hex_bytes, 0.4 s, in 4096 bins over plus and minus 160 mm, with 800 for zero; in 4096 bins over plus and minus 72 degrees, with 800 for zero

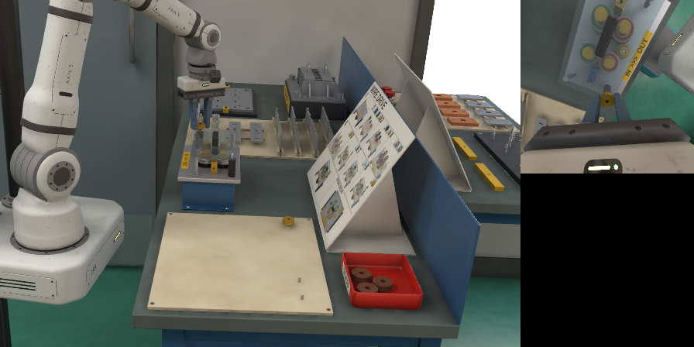R -118 552 1644, 0 100 -1, -86 0 -51, 25. Base. Camera 685, 2 38 92, 100 -6 0

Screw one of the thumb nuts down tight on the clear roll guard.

7FF7FF8047FE7FCDBEFFF800800800
